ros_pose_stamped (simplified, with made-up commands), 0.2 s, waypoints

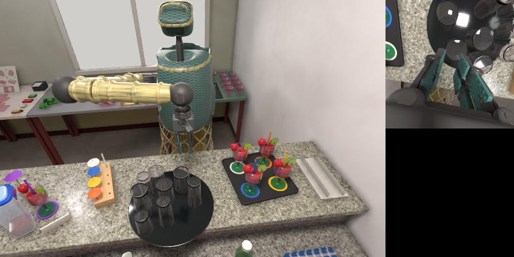R 614 85 1347, 10 2 -99, 12 -99 0, 27. Base. Camera 1267 190 1954, -79 -8 -61, -9 100 -2
pose: {position: {x: 0.6138, y: 0.0855, z: 1.3472}, orientation: {x: -0.997, y: -0.058, z: -0.052, w: 0.005}}
gripper: {position: 0.0270}
base: {forward: 0.0000, left: 0.0000, turn_left: 0.000}

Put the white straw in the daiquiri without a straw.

pose: {position: {x: 0.6083, y: 0.0348, z: 1.3372}, orientation: {x: -0.997, y: -0.059, z: -0.047, w: 0.002}}
base: {forward: 0.0000, left: 0.0000, turn_left: -0.001}
